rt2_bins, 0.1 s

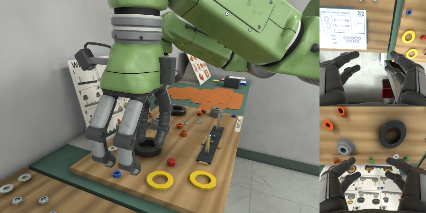R 556 -23 154, 24 0 -97, 1 100 0, 70, tips 18 -48 147, 18 38 140, -18 38 140, -18 -38 140. L 376 373 225, 0 0 -100, 0 -100 0, 70, tips 18 48 147, 18 -38 140, -18 -38 140, -18 38 140. Base. Camera 246 611 387, 36 -87 -33, -92 -39 4

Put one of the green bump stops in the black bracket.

0 144 127 120 128 122 128 148 128 130 126 128 125 129 128 125 129 128 131 129 128 128 128 128 128 128 149 128 126 125 128 131 128 128 131 128 128 125 128 128 128 128
